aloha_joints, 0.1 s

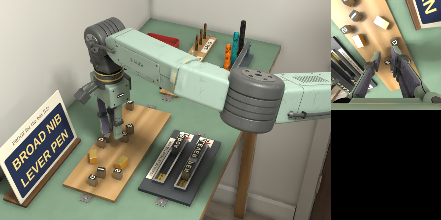R joints -34 109 96 89 70 86 -84, 768 -100 870, -1 1 -100, 52 -85 -1, 23. Torso joints 604. Base. Camera 753 870 1685, -9 -78 -62, -99 10 1
[-0.601, 1.905, 1.672, 1.555, 1.230, 1.496, -1.471, 0.20, 0.604, 0.000, 0.000, 0.000]

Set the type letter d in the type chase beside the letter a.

[-0.549, 1.918, 1.719, 1.469, 1.206, 1.468, -1.811, 0.20, 0.604, 0.000, 0.000, 0.000]
